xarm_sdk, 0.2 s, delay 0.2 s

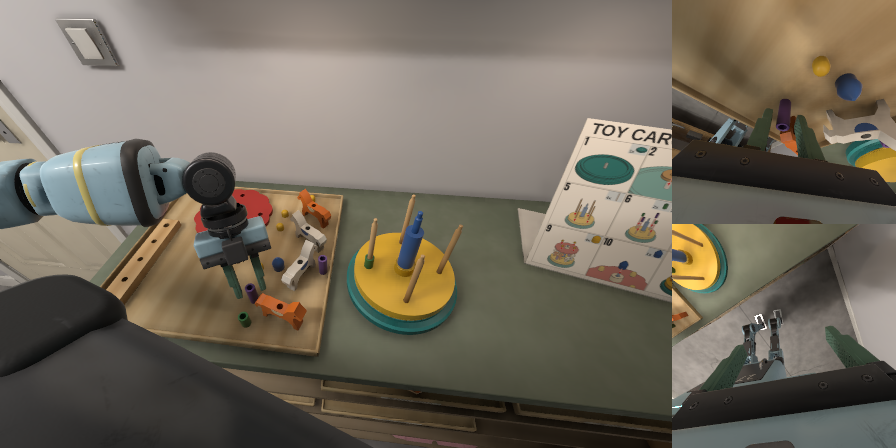R 300 -246 364, 0 0 -100, 0 -100 0, 110. L 359 281 49, -26 -27 -93, 72 -69 0, 32. Base. Head 23 46. Camera 176 31 490, 64 27 -72, 39 -92 0
right.set_servo_cartesian([299.8, -246.2, 364.1, -180.0, 0.0, 0.0])
right.set_gripper_position(850)
left.set_servo_cartesian([359.2, 281.5, 49.4, -179.9, 22.1, 46.2])
left.set_gripper_position(246)
base.move(0.0, 0.0, 0.0)
head.move(22.9, 45.9)

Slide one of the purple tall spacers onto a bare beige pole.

left.set_servo_cartesian([359.2, 281.6, 50.3, -179.9, 22.1, 46.1])
left.set_gripper_position(61)
